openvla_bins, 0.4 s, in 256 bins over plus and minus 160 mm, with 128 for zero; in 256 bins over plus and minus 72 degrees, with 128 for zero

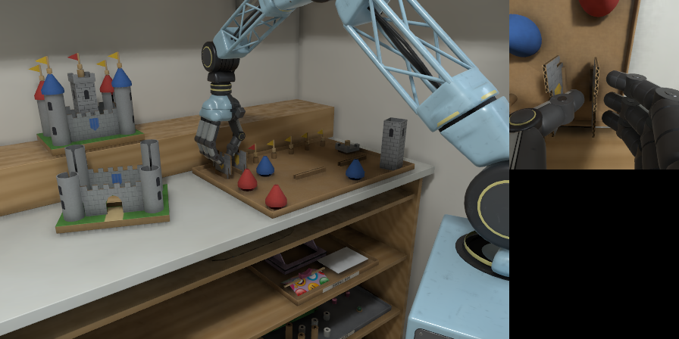R -95 -46 1251, -1 95 33, -81 18 -56, 25, tips 0 -25 176, 30 24 178, 0 23 178, -30 23 178. Camera 455, -2 -94 -34

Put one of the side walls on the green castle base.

128 128 128 128 128 128 25 128 131 129 128 128 128 128 122 126 128 128 128
